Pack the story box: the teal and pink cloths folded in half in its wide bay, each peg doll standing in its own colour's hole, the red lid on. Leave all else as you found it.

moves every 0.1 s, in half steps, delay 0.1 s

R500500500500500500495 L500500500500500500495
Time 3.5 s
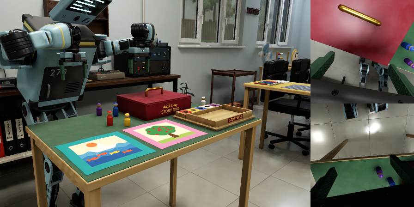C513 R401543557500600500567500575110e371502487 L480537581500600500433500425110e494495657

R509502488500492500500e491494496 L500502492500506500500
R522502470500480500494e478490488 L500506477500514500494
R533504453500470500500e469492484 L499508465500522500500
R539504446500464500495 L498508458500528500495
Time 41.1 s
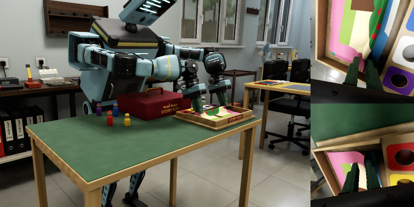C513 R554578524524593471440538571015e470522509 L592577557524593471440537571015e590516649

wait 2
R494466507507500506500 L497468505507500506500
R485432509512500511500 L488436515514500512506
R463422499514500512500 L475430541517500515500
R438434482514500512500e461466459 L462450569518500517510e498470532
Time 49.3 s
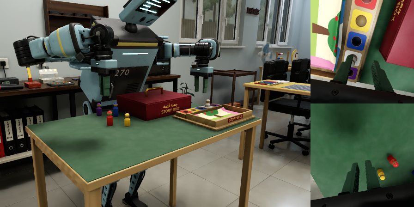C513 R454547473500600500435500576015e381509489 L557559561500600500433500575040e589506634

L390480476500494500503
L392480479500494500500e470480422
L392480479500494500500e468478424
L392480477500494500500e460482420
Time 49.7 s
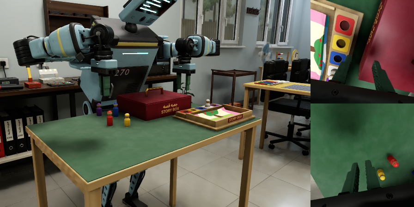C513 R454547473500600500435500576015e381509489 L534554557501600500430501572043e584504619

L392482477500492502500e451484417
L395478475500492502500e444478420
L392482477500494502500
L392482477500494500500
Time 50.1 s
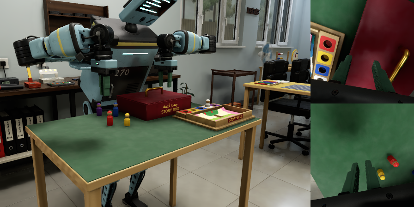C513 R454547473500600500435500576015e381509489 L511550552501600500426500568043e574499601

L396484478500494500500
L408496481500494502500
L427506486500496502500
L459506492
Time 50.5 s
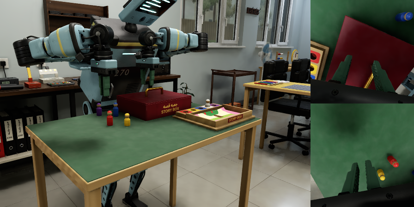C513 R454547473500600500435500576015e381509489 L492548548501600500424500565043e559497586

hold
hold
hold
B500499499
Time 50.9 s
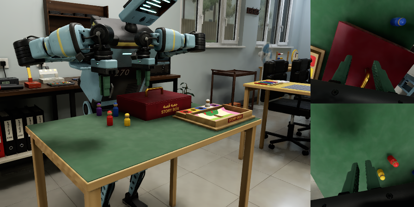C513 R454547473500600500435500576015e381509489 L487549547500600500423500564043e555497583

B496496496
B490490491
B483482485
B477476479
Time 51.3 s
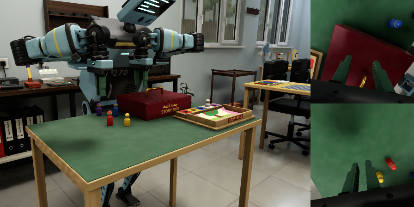C513 R448547473499600500436499577015e377509490 L482549546500600500424500565043e552497582

B472471474
B469469471
B468468471
B468468471
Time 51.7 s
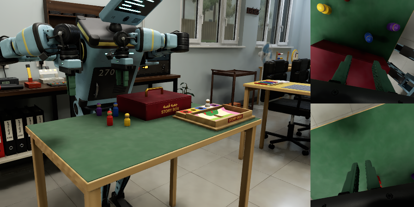C513 R419547475500600500442500582015e351509497 L458549545500600500430500571043e533497575

B471471473
B475475477
B481481483
B488487489
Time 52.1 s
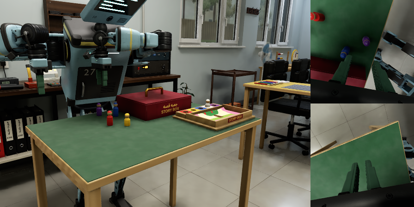C513 R390547479500600500449500586015e324509507 L435549546500600500435500576043e511497570

B495494495
hold
hold
hold
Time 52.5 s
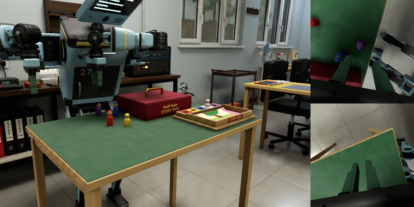C513 R386547480500600500450500586015e316509509 L431549546500600500436500577043e505497569

hold
hold
hold
hold
L502530500
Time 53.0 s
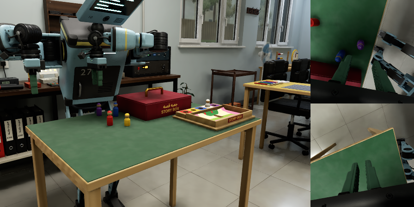C513 R386547480500600500450500586015e317509509 L431549546500600500436500577043e505497569

L502560500
L502578499500498500500
L502582499
L502584500
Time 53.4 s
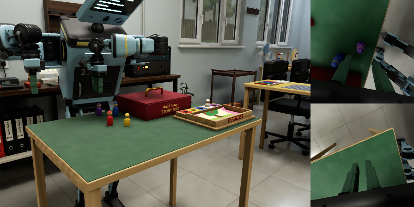C513 R386547480500600500450500586015e317509509 L431559546500600500436500577043e506503568

L502580500e502538500
L500570500
L500556500
L500532500
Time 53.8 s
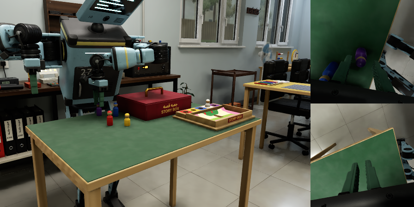C513 R386547480500600500450500586015e317509509 L432576546500600500436500577043e506512568

L500510500
hold
L500500500500500500475
hold
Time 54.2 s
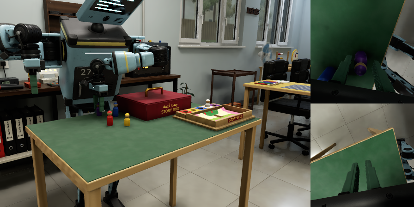C513 R386547480500600500450500586015e317509509 L432580546500600500436500577043e505515568

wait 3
L500500500500500500492
hold
hold
L508466500
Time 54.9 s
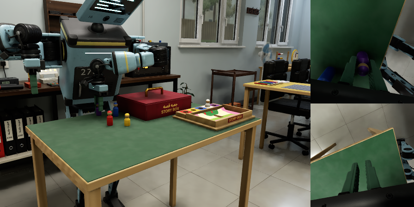C513 R386547480500600500450500586015e317509509 L432580546500600500436500577025e505515568

L518430501
L535412499
L553414501e545448526
L572426502e559454538
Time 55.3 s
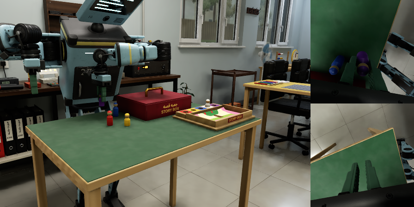C513 R386547480500600500450500586015e317509509 L437566546500600500436500577025e509508570

L584442501e568468548
L597462502e569484555
L602478503e574492564
L606490506e573500570
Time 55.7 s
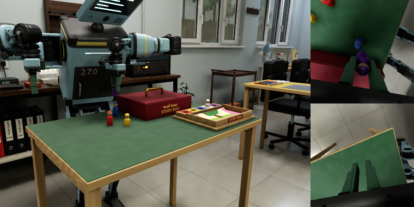C513 R386547480500600500450500586015e317509509 L456555547500600500436500577025e523501580

L607496509e566504572
L609500511e559502575
L609500511
L606500512
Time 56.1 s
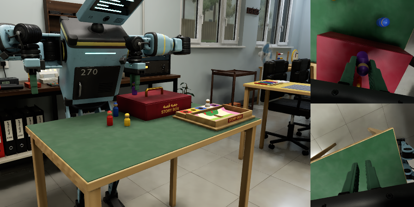C513 R386547480500600500450500586015e317509509 L479554548500600500436500577025e538501596

L606500514
L608500515
L607500517
L607500519e525500572
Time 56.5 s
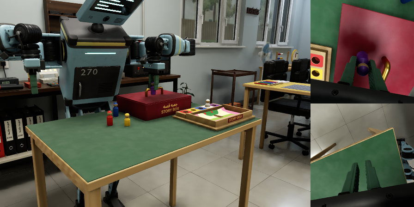C513 R386547480500600500450500586015e317509509 L502554551500600500436500577025e547504612

L606502521e520496569
L606500523
L605500525
L605500525
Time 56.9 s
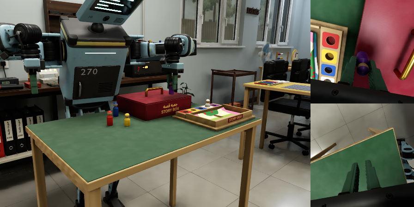C513 R386547480500600500450500586015e317509509 L525554556500600500436500577025e551504627

L605500525
L604502528
L604506530
L603506532e502498533
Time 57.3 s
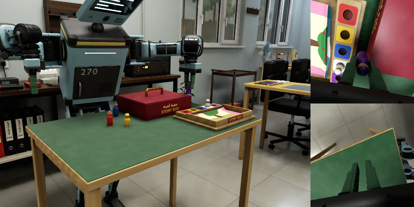C513 R386547480500600500450500586015e317509509 L548554562499600500436499577025e553506638

L601506534e500496531
L601506534
L597510533
L576528527
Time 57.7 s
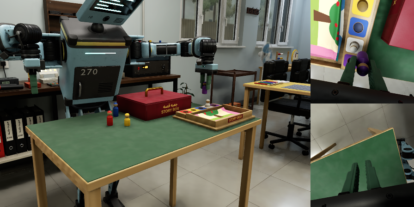C513 R386547480500600500450500586015e317509509 L570556569500600500436499577025e553506644

L551548519
L532558512
L523554508
L513534505
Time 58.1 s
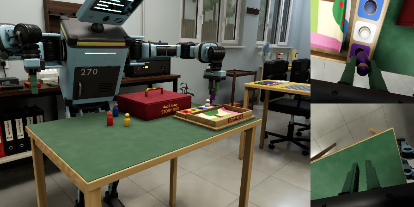C513 R386547480500600500450500586015e317509509 L580566573500600501436499577025e553509646

L504512501
hold
hold
hold
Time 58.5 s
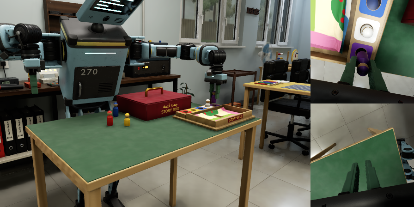C513 R386547480500600500450500586015e317509509 L581569573500600500436500577025e553511646

L502502499
L504506499498500500500
L502514499
L500520500
L500524500
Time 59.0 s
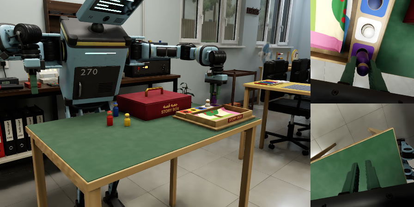C513 R386547480500600500450500586015e317509509 L582570573500600499436500577025e553511646

L500526500
L500524500e501500494
L500522500
L500512500
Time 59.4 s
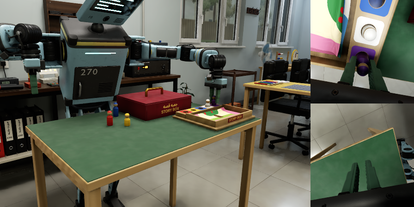C513 R386547480500600500450500586015e317509509 L582576573500600500436500577025e553512645

L500506500
hold
hold
L500500500500500500515
hold
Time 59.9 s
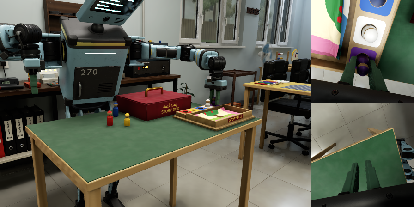C513 R386547480500600500450500586015e317509509 L582577573500600500436500577025e553512645

hold
hold
hold
hold
L500464500
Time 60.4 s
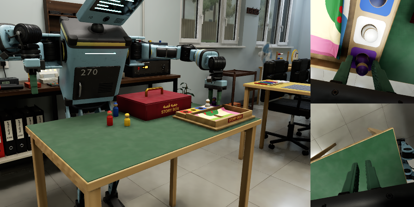C513 R386547480500600500450500586015e317509509 L582577573500600499436500577040e553512645

L497428497
L481412487
L457422475
L432452460
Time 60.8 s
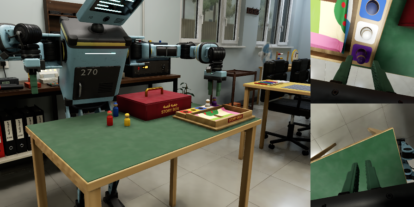C513 R386547480500600500450500586015e317509509 L579563571500600499436501577040e553509645

L414480449e499488471
L407496443e499490456
L405498443
L405500443
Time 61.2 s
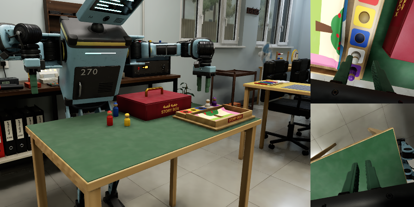C513 R386547480500600500450500586015e317509509 L561559561501600500436501577040e553506639

L405496443
L405498443e489492437
L405498445501500502503
L405498443
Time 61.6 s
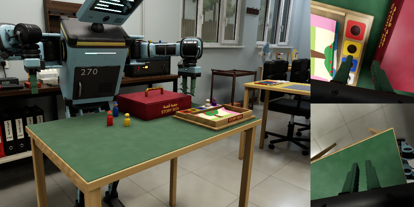C513 R386547480500600500450500586015e317509509 L543558550501600500436501577040e551506627

L405500443
L405500443
L405500445e469494428
L405500445e463492427
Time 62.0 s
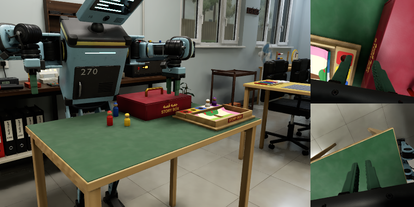C513 R386547480500600500450500586015e317509509 L520558536500600500436500577043e547506611

L405500443e457494425
L405502443
L407500443
L407500443
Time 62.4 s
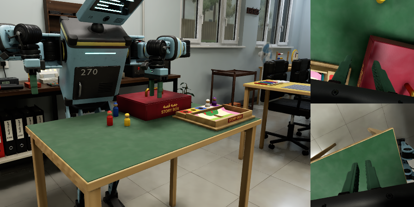C513 R386547480500600500450500586015e317509509 L499558524500600500436499577043e537505595

L407506445
L409520446e430504435
L414534449
L428540459
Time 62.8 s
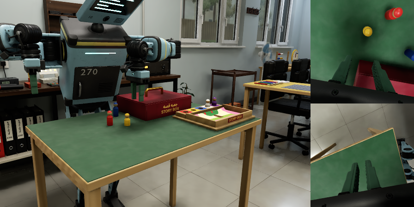C513 R386547480500600500450500586015e317509509 L479561512500600501436499577043e523506579

L446540468
L471524482
hold
hold
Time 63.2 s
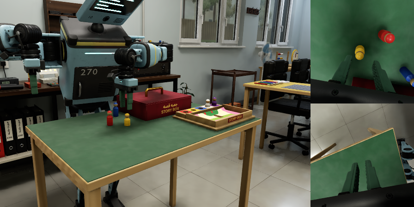C513 R386547480500600500450500586015e317509509 L470567507500600500436500577043e512510572

hold
L504528499
L507556498
L504568499500498498500
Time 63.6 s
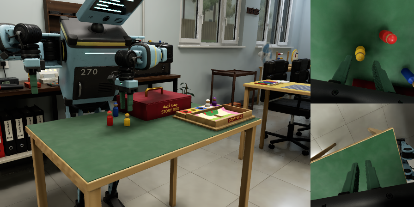C513 R386547480500600500450500586015e317509509 L470569507500600500436500577043e513511572

L500556498e494522499
L500534500
hold
hold
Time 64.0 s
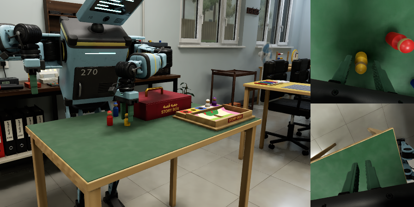C513 R386547480500600500450500586015e317509509 L471581507500600500435500576043e512517572

L500500500500502500475
hold
L500500500500500500500
hold
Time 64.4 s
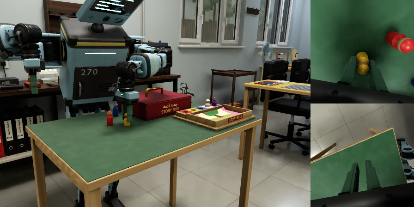C513 R386547480500600500450500586015e317509509 L471581507500600500436500577025e512517572

hold
L500500500500500500492
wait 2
L515468508
L533438517
L557424527
